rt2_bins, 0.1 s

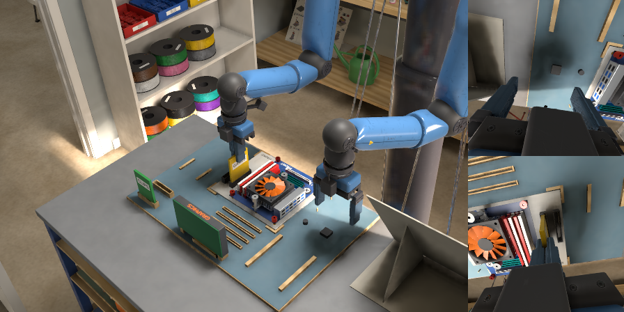R 434 -232 111, 1 0 -100, 1 -100 0, 6. L 427 102 113, 0 0 -100, 0 -100 0, 94. Base. Camera 1231 686 1088, -51 -59 -63, -71 70 -9

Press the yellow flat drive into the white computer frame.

0 128 128 128 128 128 128 254 128 128 128 128 128 128 0 128 128 128
